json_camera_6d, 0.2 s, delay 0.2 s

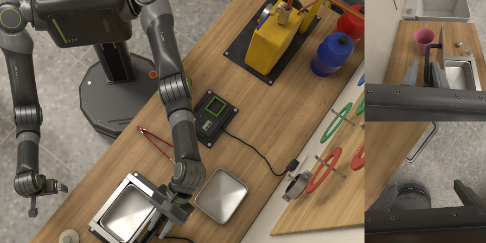R -490 260 1398, 0 31 95, -99 13 -4, 110. L -68 300 1053, -42 81 41, -80 -55 25, 28. Camera 1418, 0 -31 -95
{"right": {"position": [-0.490, 0.260, 1.398], "rotation": [0.139, 0.942, -0.307, -0.990, 0.131, -0.044], "gripper": 0.110}, "left": {"position": [-0.068, 0.300, 1.053], "rotation": [-0.430, 0.220, -0.876, -0.797, -0.548, 0.254], "gripper": 0.028}}

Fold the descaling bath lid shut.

{"right": {"position": [-0.490, 0.260, 1.398], "rotation": [0.138, 0.942, -0.307, -0.990, 0.131, -0.045], "gripper": 0.110}, "left": {"position": [-0.069, 0.305, 1.071], "rotation": [-0.431, 0.221, -0.875, -0.796, -0.549, 0.253], "gripper": 0.023}}
